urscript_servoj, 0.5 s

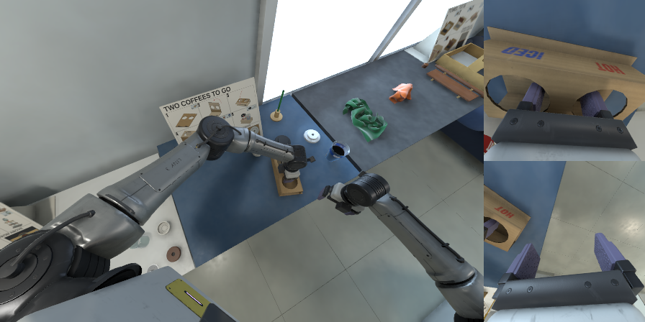R joints 64 43 -81 102 69 -85 60, 499 -204 913, 0 0 -100, -2 -100 0, 94. L joints 73 5 -110 62 84 -62 10, 561 -6 809, 1 -2 -100, -79 -61 0, 60. Torso joints 396. Base. Camera 213 32 1524, 38 22 -90, 51 -86 0
servoj([1.1101, 0.7488, -1.4201, 1.7879, 1.2070, -1.4759, 1.0522]) # right
rq_move(0) # right
servoj([1.2703, 0.0875, -1.9261, 1.0894, 1.4593, -1.0749, 0.1666]) # left
rq_move(93) # left
set_torso([0.396])
set_base([0.000, 0.000, 0.0000])

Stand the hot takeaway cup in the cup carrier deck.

servoj([1.1100, 0.7495, -1.4202, 1.7899, 1.2070, -1.4763, 1.0535]) # right
servoj([1.4049, 0.1788, -1.9138, 1.3274, 1.4849, -1.1453, 0.2919]) # left
set_base([0.000, 0.000, 0.0002])
